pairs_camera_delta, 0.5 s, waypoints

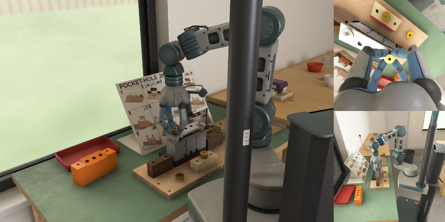R 31 59 1096, 5 93 37, -89 21 -40, 23, tips 0 -18 157, 20 0 156, 0 24 156, -22 0 157. Base. Camera 609, -4 -93 -37

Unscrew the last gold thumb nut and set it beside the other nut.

position x=-7 y=+0 z=-1 rotation rx=-2.5 ry=-62.6 rz=-24.5 grip=-15 thumb thumb_x=+0 thumb_y=+10 thumb_z=-5 index index_x=-11 index_y=-2 index_z=-6 middle middle_x=-1 middle_y=-8 middle_z=-3 ring ring_x=+15 ring_y=-2 ring_z=-7 | base forward=+0 left=+0 turn_left=+0.0
